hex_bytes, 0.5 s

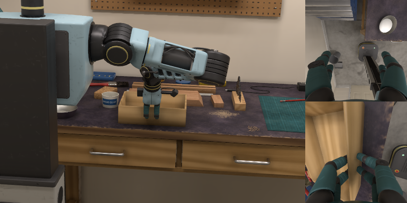R 16 603 1767, 2 90 43, -5 43 -90, 0, tips 19 -9 130, 19 8 129, -19 8 130, -19 -9 131. L -567 307 1770, 0 100 0, 100 0 -8, 112, tips 19 66 131, 19 -66 131, -19 -66 131, -19 66 131. Camera 646, 1 30 95, 100 -3 0

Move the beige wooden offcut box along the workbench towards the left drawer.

7FE8018057F180780DCFB8006738A18009F18EE8009F78FA8005EC916800801800800800800000800800800800800800800800800800800800
